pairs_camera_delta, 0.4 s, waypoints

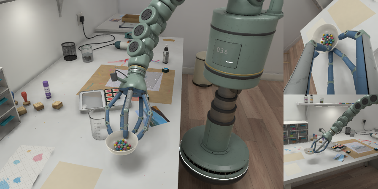R -50 126 695, -16 95 -28, 12 30 95, 5, tips 0 -3 190, 41 -13 192, 7 9 192, -7 9 192, -41 -13 192. Camera 553, 0 -86 -51

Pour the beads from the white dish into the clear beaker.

position x=-38 y=-67 z=+25 rotation rx=+0.0 ry=+0.0 rz=-0.4 grip=-2 thumb thumb_x=+0 thumb_y=+14 thumb_z=-7 index index_x=-8 index_y=+3 index_z=-1 middle middle_x=-4 middle_y=-5 middle_z=-2 ring ring_x=+3 ring_y=-4 ring_z=-2 little little_x=+9 little_y=+3 little_z=-1
